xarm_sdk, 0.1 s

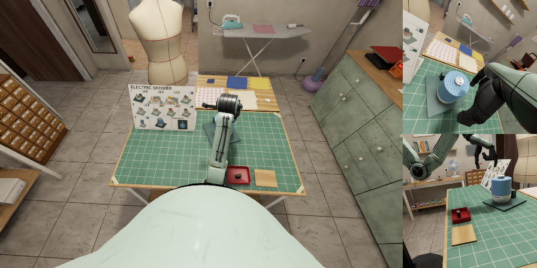R 645 -106 1120, 0 -1 -100, 92 -40 0, 53, tips 19 7 149, 20 106 150, 8 52 90, -13 49 80. Camera 103 3 1750, 58 3 -81, 5 -100 0
arm.set_servo_cartesian([644.5, -105.9, 1120.4, 179.8, 0.3, 66.4])
arm.set_gripper_position(394)
arm.move_thumb(19.5, 6.6, 148.6)
arm.move_index(19.8, 105.7, 149.5)
arm.move_middle(8.2, 52.4, 89.7)
arm.move_ring(-13.3, 48.5, 79.7)

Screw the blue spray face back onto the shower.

arm.set_servo_cartesian([631.7, -106.4, 1124.0, 180.2, -0.1, 74.9])
arm.set_gripper_position(389)
arm.move_thumb(20.0, 6.7, 148.4)
arm.move_index(19.9, 105.8, 149.5)
arm.move_middle(8.2, 52.4, 89.8)
arm.move_ring(-13.3, 48.3, 79.3)
